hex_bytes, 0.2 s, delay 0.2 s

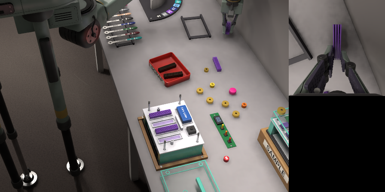R 361 1091 1422, 2 100 0, 98 -2 -21, 15. Base. Camera 1135, 0 73 68, 100 0 0

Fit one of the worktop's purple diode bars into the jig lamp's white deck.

7827DB5DC7F8800849EB1800800800
